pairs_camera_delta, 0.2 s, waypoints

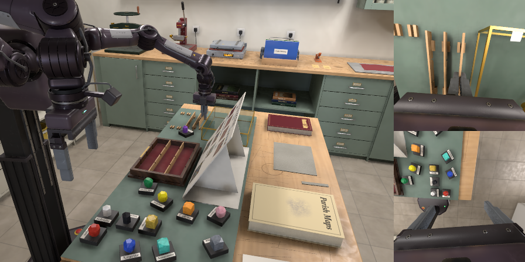R -242 56 607, -2 89 45, -9 45 -89, 110. L 37 -81 1524, -2 89 45, 96 13 -23, 3. Base. Camera 673, 2 -89 -45

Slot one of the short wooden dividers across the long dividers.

R: position x=-1 y=-1 z=+0 rotation rx=+0.0 ry=+0.0 rz=-0.1 | L: position x=-15 y=-23 z=-37 rotation rx=-0.7 ry=+9.2 rz=+3.7 grip=-3
